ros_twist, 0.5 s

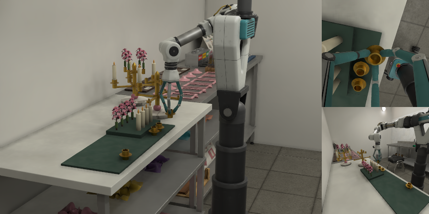R 385 -318 91, 1 0 -100, -96 28 0, 24, tips 0 -19 199, 15 9 199, -16 9 199. Base. Camera -466 1800 728, 38 -89 -26, -92 -39 0

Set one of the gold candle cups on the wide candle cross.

twist: {linear: {x: 0.038, y: -0.076, z: 0.217}, angular: {x: 0.00, y: 0.01, z: -0.12}}
gripper: {position: 0.009}
thumb: {thumb_x: 0.000, thumb_y: 0.000, thumb_z: 0.000}
index: {index_x: 0.000, index_y: 0.000, index_z: 0.000}
middle: {middle_x: 0.000, middle_y: 0.000, middle_z: 0.000}
cmd_vel: {linear: {x: 0.000, y: 0.000}, angular: {z: 0.000}}
